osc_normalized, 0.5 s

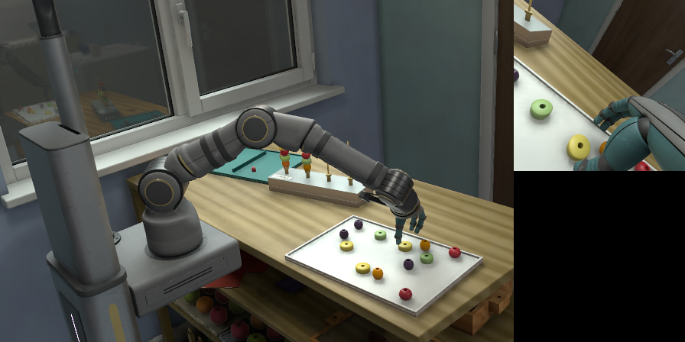R 494 -335 51, 2 21 -98, 100 9 4, 52, tips 13 7 104, 20 72 105, 6 72 105. Base. Camera -477 -1148 746, 53 76 -37, 79 -61 -12

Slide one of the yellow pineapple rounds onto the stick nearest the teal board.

[0.008, 0.032, -0.170, 0.000, 0.000, 0.000, 0.06, 0.000, 0.043, 0.000, 0.000, -0.052, 0.000, 0.000, -0.052, 0.000, 0.000, 0.000, 0.000]
